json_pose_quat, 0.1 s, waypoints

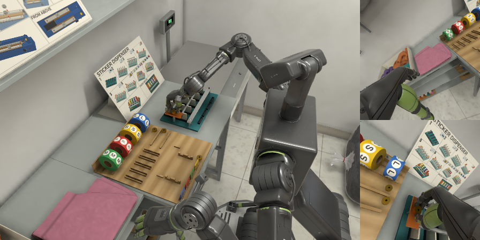R 505 -228 862, 0 0 -100, 95 -30 0, 13, tips 13 33 123, 27 61 126, 6 62 125, -10 43 56, -22 41 51. L 311 440 1019, -1 0 -100, -100 0 1, 96, tips 15 12 123, 21 -106 124, 4 -106 125, -13 -107 122, -28 -104 102. Base. Camera 147 783 1792, 23 -70 -68, -95 -31 0
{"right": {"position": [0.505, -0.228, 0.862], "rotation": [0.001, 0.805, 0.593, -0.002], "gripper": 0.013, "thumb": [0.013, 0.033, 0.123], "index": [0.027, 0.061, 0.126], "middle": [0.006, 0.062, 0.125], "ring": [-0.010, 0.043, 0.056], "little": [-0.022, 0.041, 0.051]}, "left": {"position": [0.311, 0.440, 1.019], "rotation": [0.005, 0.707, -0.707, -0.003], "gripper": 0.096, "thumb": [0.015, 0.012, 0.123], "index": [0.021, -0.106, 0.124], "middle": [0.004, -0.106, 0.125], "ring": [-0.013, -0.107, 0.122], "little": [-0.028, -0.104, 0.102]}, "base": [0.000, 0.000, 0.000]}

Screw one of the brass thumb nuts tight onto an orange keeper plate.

{"right": {"position": [0.504, -0.229, 0.862], "rotation": [0.002, 0.832, 0.555, -0.003], "gripper": 0.001, "thumb": [0.022, 0.065, 0.109], "index": [0.021, 0.041, 0.117], "middle": [0.005, 0.044, 0.116], "ring": [-0.010, 0.041, 0.057], "little": [-0.021, 0.041, 0.051]}, "left": {"position": [0.311, 0.439, 1.019], "rotation": [0.000, 0.708, -0.707, -0.001]}, "base": [0.000, -0.001, -0.001]}
